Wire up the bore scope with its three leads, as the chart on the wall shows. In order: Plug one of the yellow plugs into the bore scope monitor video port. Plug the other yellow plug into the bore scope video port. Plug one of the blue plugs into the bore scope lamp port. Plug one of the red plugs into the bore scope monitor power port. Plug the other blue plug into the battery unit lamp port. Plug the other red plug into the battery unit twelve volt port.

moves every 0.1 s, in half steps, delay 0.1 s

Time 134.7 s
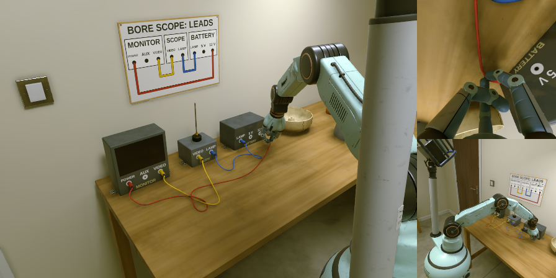C527 R564650539496595530445473579013t500528600i510501645m494499642e574543447

R486496481516490477500
R489498484512492482500
R494500493506494492500
R499500498501498498500
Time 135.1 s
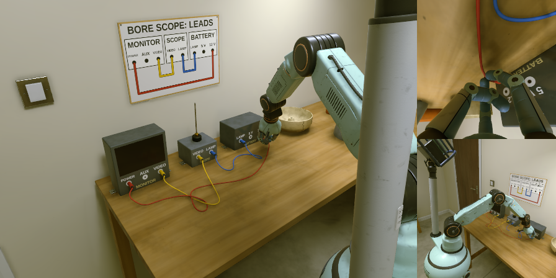C527 R562649535509590542433474569013t500528600i510501645m494499642e568536442

hold
R500500500
hold
hold
R501486510499500498500
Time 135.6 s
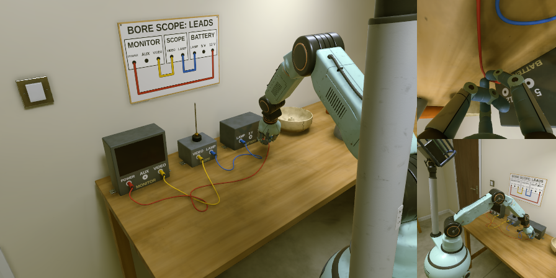C527 R562649535509590543433474569013t500528600i510501645m494499642e568536442

R500474523497500497500
R498478530
R498490530
R499500525499502498500
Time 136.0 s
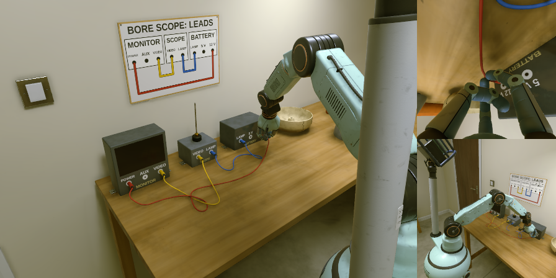C527 R562645540510590541432476569013t500528600i510501645m494499642e568539444

R499504519
R499504513
R499502511
R495502512
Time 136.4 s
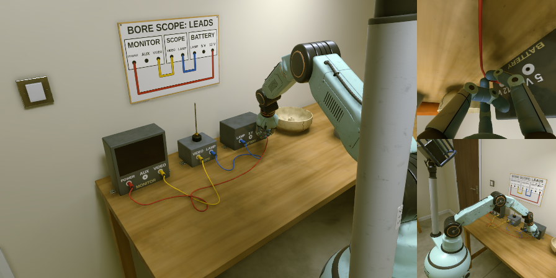C527 R561646543512591541433477570013t500528600i510501645m494499642e568542445

R491500513
hold
R493500506
hold
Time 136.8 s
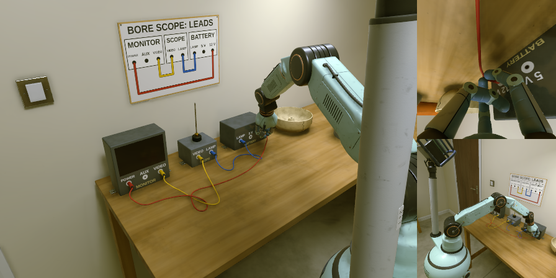C527 R561646545512591541433477570014t500528600i510498644m494496641e568544446

hold
hold
hold
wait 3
R496500507
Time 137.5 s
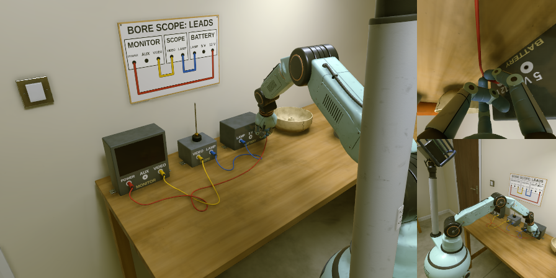C527 R560646545512591541433477570014t500528600i510498644m494496641e568544446

R493500512
R490500515
R488500516t500500502
Rt500500499i488507497m513504494
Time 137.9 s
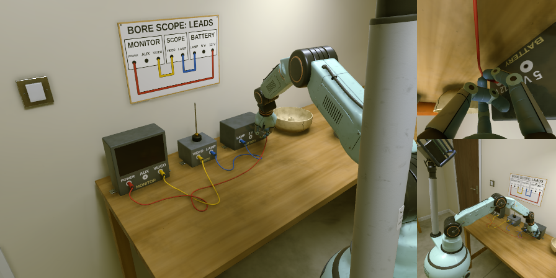C527 R560646546512591540433477570015t500528600i510495643m495494640e567546447

R493500510i489508498m513506495
Rt500500499
hold
Ri490509499m512507496
